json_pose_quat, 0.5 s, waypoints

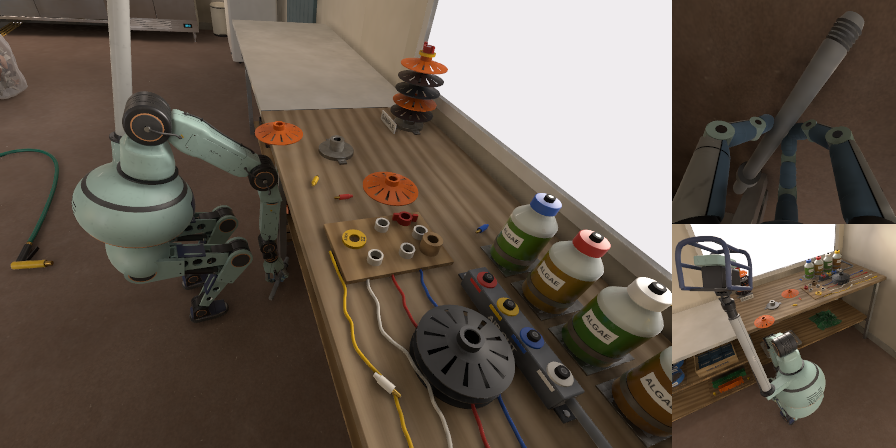R 324 -76 51, 14 -6 -99, -76 64 -14, 13, tips 0 -21 145, 6 10 141, -5 10 141. Base. Camera -3 -1006 1324, 41 62 -67, 88 -47 10
{"arm": {"position": [0.324, -0.076, 0.051], "rotation": [0.050, -0.423, 0.903, -0.056], "gripper": 0.013, "thumb": [0.000, -0.021, 0.145], "index": [0.006, 0.010, 0.141], "middle": [-0.005, 0.010, 0.141]}, "base": [0.000, 0.000, 0.000]}

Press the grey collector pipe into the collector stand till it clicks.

{"arm": {"position": [0.318, -0.085, 0.061], "rotation": [0.049, -0.423, 0.903, -0.057], "gripper": 0.000, "thumb": [0.000, 0.007, 0.130], "index": [-0.013, -0.007, 0.124], "middle": [0.014, -0.008, 0.123]}}
